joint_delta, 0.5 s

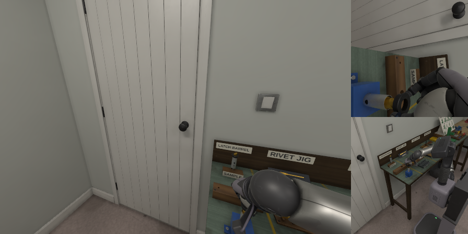R joints 152 42 55 121 -87 -64 37, 458 -89 133, 17 -35 -92, 87 48 -2, 16, tips 13 18 105, 13 56 106, 5 37 57, -8 35 50. Torso joints 568. Base. Camera 139 28 488, 91 31 -28, 32 -95 0

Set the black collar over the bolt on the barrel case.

R485483493488515493484485t500506499i501495499m500500500r500500500
